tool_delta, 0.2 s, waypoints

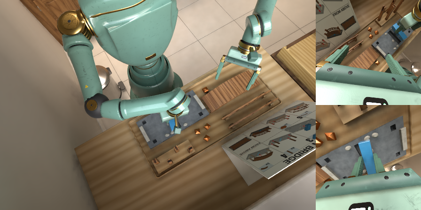R -31 836 222, -13 99 -5, -94 -14 -32, 30. L 214 710 333, -26 79 -56, -91 1 42, 110. Base. Camera 923, -10 94 33, 99 11 0

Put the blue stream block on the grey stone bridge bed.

R491492500498502485470 L500500500 B500500500
